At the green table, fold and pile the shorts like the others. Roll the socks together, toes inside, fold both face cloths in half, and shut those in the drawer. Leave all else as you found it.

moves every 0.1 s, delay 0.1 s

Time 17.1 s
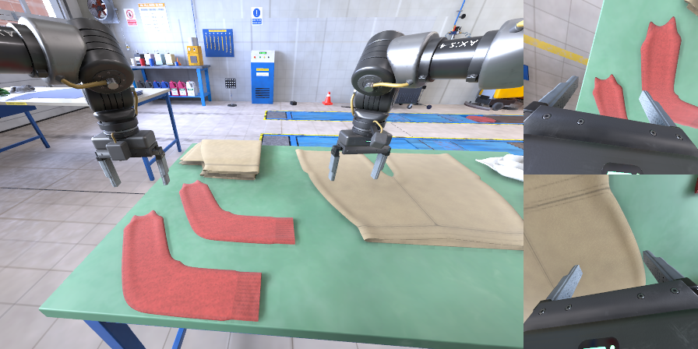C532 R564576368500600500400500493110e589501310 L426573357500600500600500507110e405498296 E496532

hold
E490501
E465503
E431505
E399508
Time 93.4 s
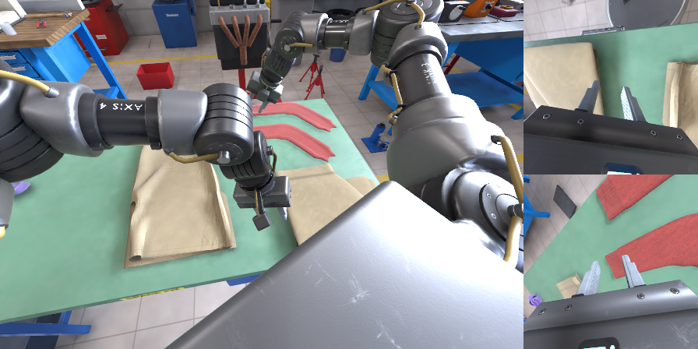C552 R493613419462589526590542489040e570537367 L509616308527596497405527512040e433532292 E465552

hold
L500500500
hold
hold
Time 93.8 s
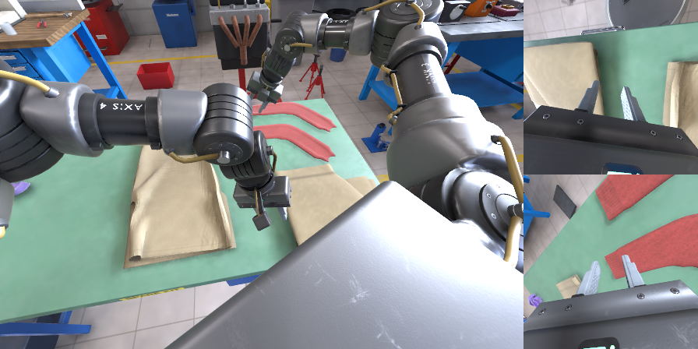C552 R493613419462589526590542489040e569537366 L509616308527596497404527512040e433532292 E465552

hold
R496498490498505499500 L485498503499493501500
R492497479496510499503 L470496507498485502503
R488496473496512498500 L461495508498481502500
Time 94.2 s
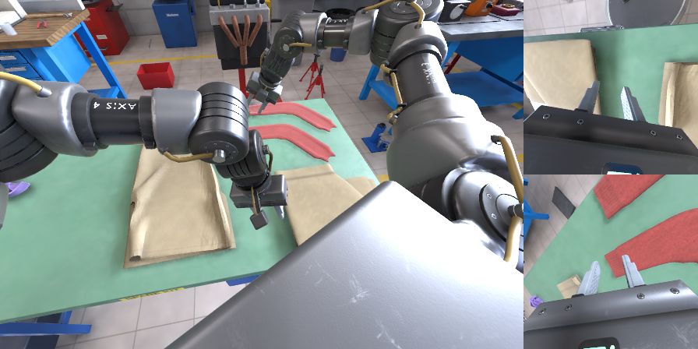C552 R491612414464590526589541481040e568536366 L503615309526597498403526502043e428532291 E465552

R488496473496512498500 L462495508498482502500
R489496474495511498500 L463495508498482502500
R490497474495512498500 L463495509498482502500
R490497474495512498500 L463496509497482502500
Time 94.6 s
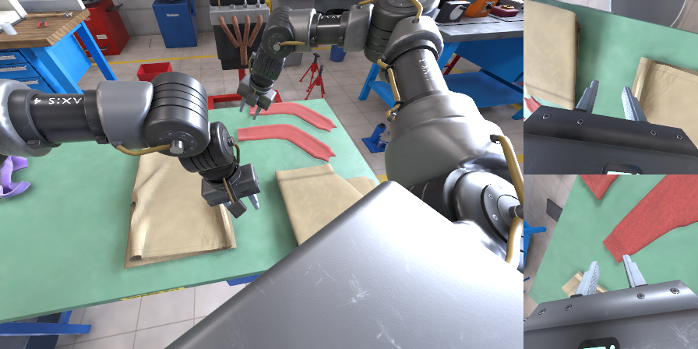C552 R487611404471592526586537464043e564534367 L487613313524597502406523476043e416531288 E465552

R489496474495512498500 L462496508497482503503
R489496474495512498503 L463495508498481503500
R490497474495511498500e480490499 L463495508498482503500
R490497473495511498500 L463495508498482502500
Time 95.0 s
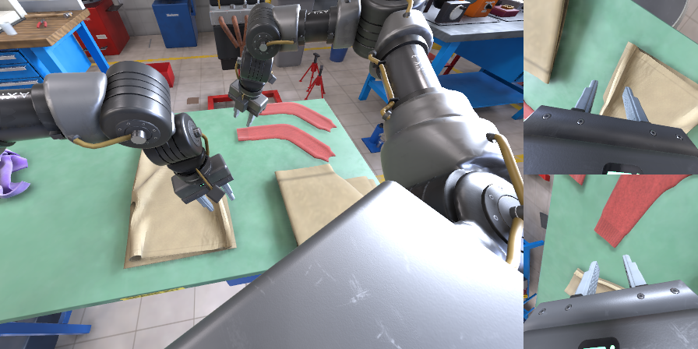C552 R483609393477594524579532448046e557531367 L472611316519598504415519451046e407530284 E465552

R489496473495512498500 L462496508498482502500
R489496473495512498500e478489497 L462495508498482502500
R489496473495512498500e477484495 L463495508497482503503
R490496474495512498500e478485495 L464495508497482503500e488490490
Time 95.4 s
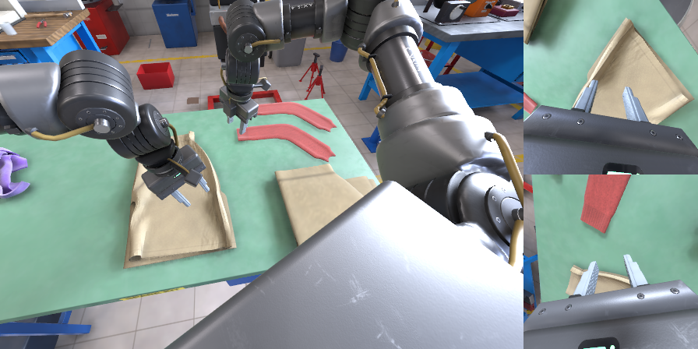C552 R479608382484596521569526433046e549526365 L457609319515599505430514430046e399529279 E465552

R490497473495512498503e478487494 L463495508498481503504e490484489
R489496473495512498500e478489494 L462495508498481502500e489486488
R489496473495512498500e478488493 L462495508498482502500e489492490
R489496473495511498500e480489493 L462496508498482502500e490496492
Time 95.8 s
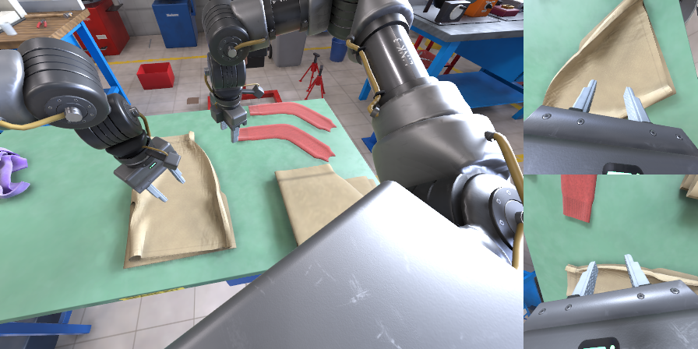C552 R474606371490598516557519420049e539521363 L441607323511599505451510413050e394524275 E465552

R489497474495511498503e480489492 L463496508498482503500e493493492
R489497474495512498500e480491493 L463495508498482503503e495493493
R489496473495512498500e481493493 L463494508498482503500e497491494
R489496473495512498500e482491492 L463495507498482502500e497493495
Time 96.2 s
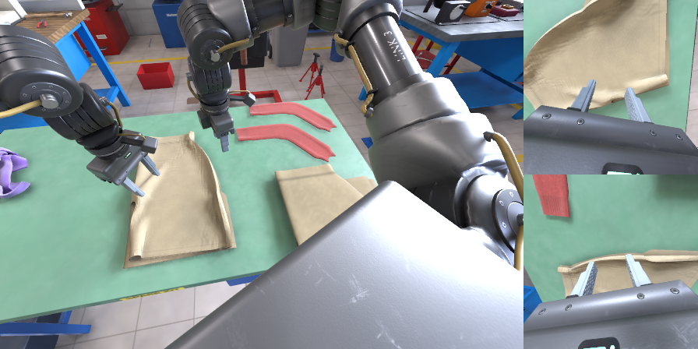C552 R469605360494599511543512411052e531517360 L426606326506600504474506403053e391521272 E465552

R489496473495512498500e482489490 L463495507498481502500e499493496
R489496473495512498500e483491491 L463496507498481502500e500495498
R489496472495512499503e484496493 L463495508498482503500e502497500
R489496473495512499500 L463495508497482503503e505495501
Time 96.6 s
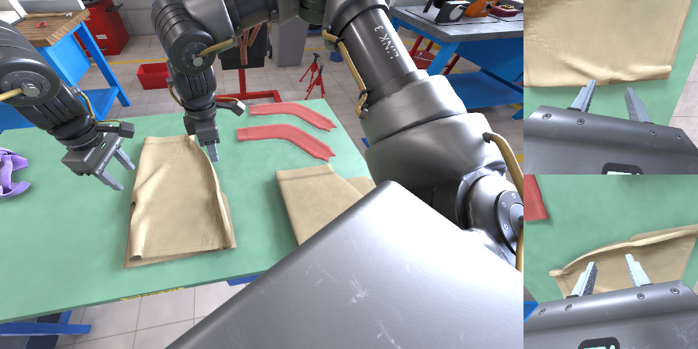C552 R465603349498600505527505404052e523514356 L410604329502600502501502400053e391519270 E465552

R490497475495511498500 L466496507498483502500e507494503
R494498484 L478497504499489502500e504497501
L491499502500496501500e502500501
R500499499 L500499500
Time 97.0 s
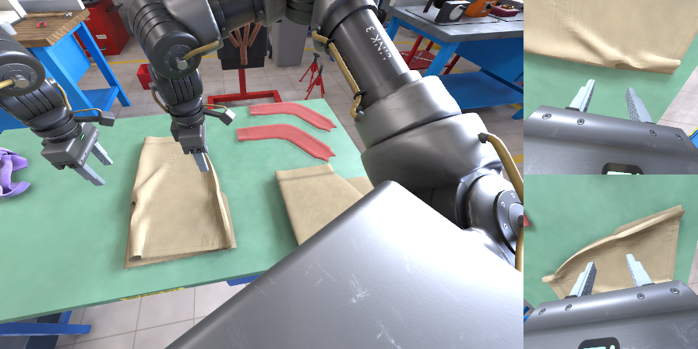C552 R462602342500600500517500402055e520513355 L401602331500600500517500402056e393518271 E465552

hold
hold
hold
hold
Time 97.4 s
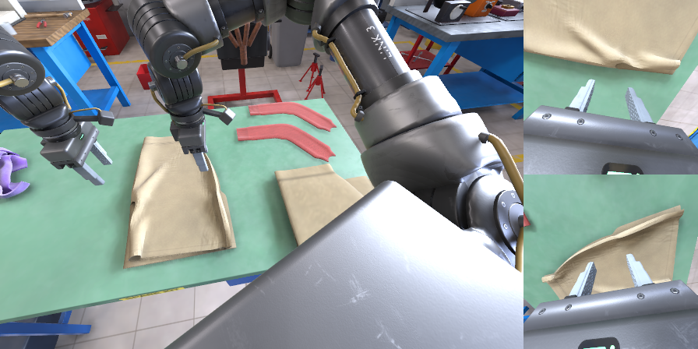C552 R462602342500600500518500402055e519513354 L401602331500600500517500401056e393517271 E465552

L500500500
R500500500500501500500 E508499
E531494
E564487
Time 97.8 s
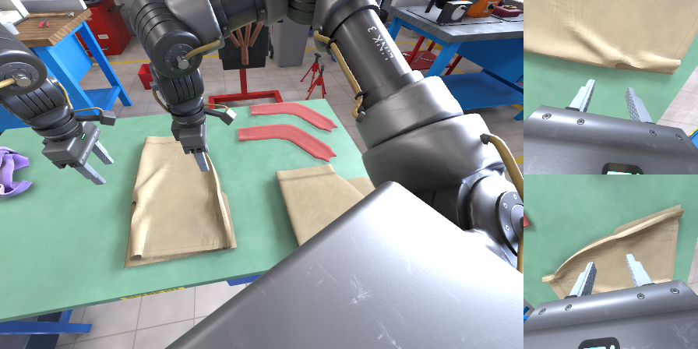C551 R466602343500600500513500401055e523514354 L404602334500600500514500401056e394517274 E467552

E595481
E610478
E605479
E580484
